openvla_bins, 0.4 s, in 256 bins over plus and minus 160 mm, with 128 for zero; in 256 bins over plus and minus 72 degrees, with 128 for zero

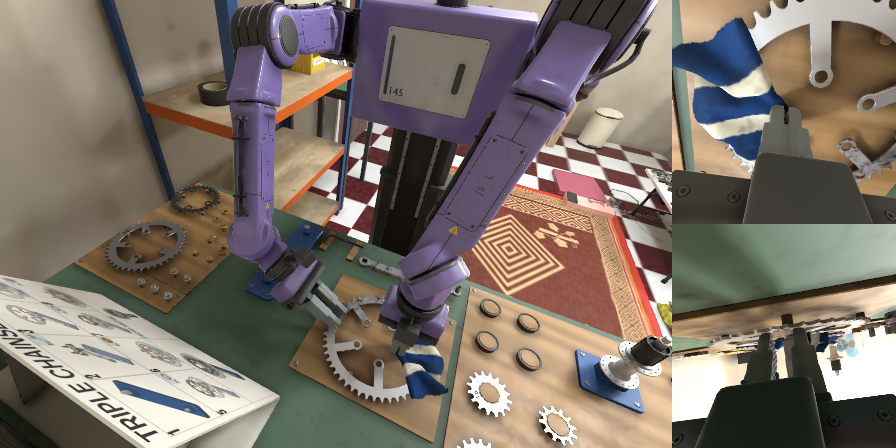R -2 172 589, 69 70 15, 42 -57 71, 18. L 115 216 558, -8 75 65, -91 -32 27, 3. Base. Camera 546, 8 -75 -65

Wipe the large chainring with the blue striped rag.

128 128 128 128 128 128 49 128 128 128 128 128 128 14 128 128 128
